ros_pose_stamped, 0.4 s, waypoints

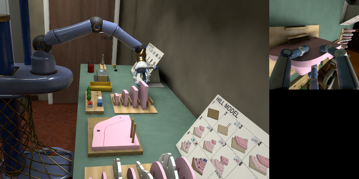R 661 -151 129, -1 -67 -74, -50 -64 59, 37, tips 0 -26 147, 23 13 147, -23 14 147. Base. Camera 294 -1454 617, 22 90 -36, 98 -20 9
pose: {position: {x: 0.6615, y: -0.1514, z: 0.1286}, orientation: {x: 0.900, y: -0.245, z: 0.089, w: 0.350}}
gripper: {position: 0.0371}
thumb: {thumb_x: 0.0000, thumb_y: -0.0263, thumb_z: 0.1465}
index: {index_x: 0.0232, index_y: 0.0132, index_z: 0.1466}
middle: {middle_x: -0.0230, middle_y: 0.0135, middle_z: 0.1468}
base: {forward: 0.0000, left: 0.0000, turn_left: 0.000}

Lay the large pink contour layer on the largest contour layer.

pose: {position: {x: 0.6608, y: -0.1565, z: 0.1235}, orientation: {x: 0.899, y: -0.249, z: 0.094, w: 0.347}}
gripper: {position: 0.0094}
thumb: {thumb_x: 0.0000, thumb_y: -0.0135, thumb_z: 0.1428}
index: {index_x: 0.0080, index_y: 0.0048, index_z: 0.1413}
middle: {middle_x: -0.0071, middle_y: 0.0038, middle_z: 0.1405}
base: {forward: 0.0002, left: -0.0003, turn_left: 0.000}
